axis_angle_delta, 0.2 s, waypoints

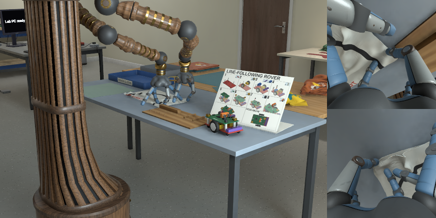R 684 -193 798, 0 0 -100, -35 94 0, 27, tips 0 -23 179, 146 0 157, 0 24 178, -146 0 157. L 500 -174 799, -1 0 -100, 0 -100 0, 41, tips 0 30 179, 146 0 157, 0 -31 179, -146 0 157. Base. Camera -1117 -2145 1467, 62 74 -27, 77 -64 -1

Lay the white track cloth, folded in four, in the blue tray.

right position: -0.1 0.2 -0.2; rotation: -0.72 0.45 0.54 0.1; gripper: 2.0; thumb: 0.0 0.4 0.0; index: 0.0 0.0 0.0; middle: 0.0 -0.4 0.0; ring: 0.0 0.0 0.0
left position: 0.0 0.0 -0.1; rotation: 0.89 -0.33 0.32 0.1; gripper: 4.4; thumb: 0.0 0.2 0.1; index: 0.0 0.0 0.0; middle: 0.1 -0.1 0.0; ring: 0.0 0.0 0.0
base: 0.0 0.0 0.0
